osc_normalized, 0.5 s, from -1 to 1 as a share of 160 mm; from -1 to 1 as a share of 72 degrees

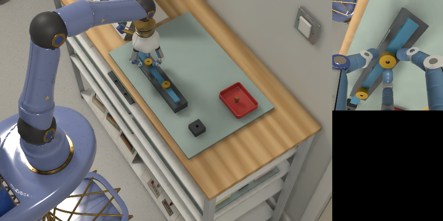R 486 30 942, -1 -1 -100, 100 -6 -1, 32, tips 0 -24 147, 21 12 147, -21 12 147. Base. Camera -114 -894 2412, 31 42 -85, 79 -62 -3

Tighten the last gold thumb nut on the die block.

[0.003, -0.002, -0.002, 0.001, 0.004, 0.809, 0.54, 0.000, 0.000, 0.000, 0.000, 0.000, 0.000, 0.000, 0.000, 0.000, 0.000, 0.000, 0.000]
